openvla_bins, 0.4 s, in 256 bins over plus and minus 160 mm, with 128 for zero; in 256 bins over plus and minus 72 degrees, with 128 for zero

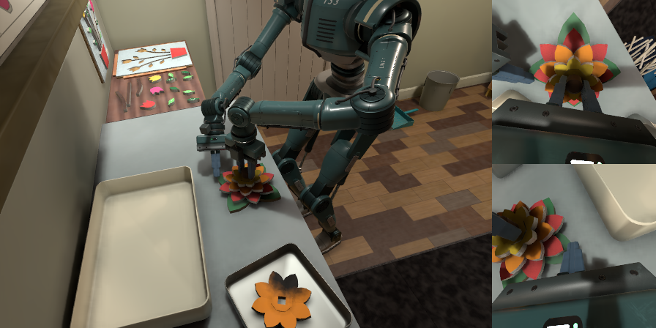R -93 29 970, 6 100 -1, -100 6 0, 0. L 1 22 905, 5 73 68, 76 41 -50, 29. Base. Camera 702, -5 -73 -68

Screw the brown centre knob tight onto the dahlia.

128 128 128 128 128 128 1 128 128 128 132 186 183 101 128 128 128
